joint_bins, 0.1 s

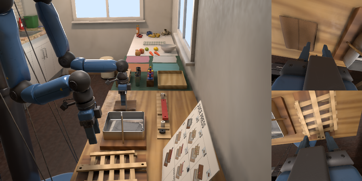R joints 25 -2 115 3 -106 -24, 413 -357 192, 14 0 -99, 0 -100 0, 59. L joints -5 8 82 -1 -90 4, 482 186 71, 1 1 -100, -1 -100 -2, 44. Torso joints 842. Base. Camera 602 -1129 709, -3 92 -40, 100 2 -3

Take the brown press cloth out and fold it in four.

128 128 128 128 128 128 160 136 128 131 129 125 120 129 128 128 128 128
